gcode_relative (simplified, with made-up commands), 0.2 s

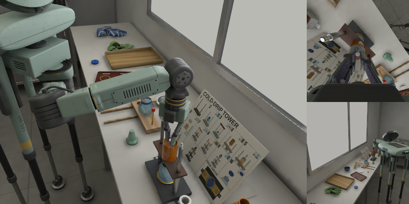R 738 -48 223, 0 -1 -100, -100 1 0, 11. Base. Camera 903 -628 785, -31 76 -57, 92 40 4

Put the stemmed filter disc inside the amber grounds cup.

G91 G1 X0.0 Y-0.1 Z-2.0 A0.0 B0.0 C0.0 S7.8
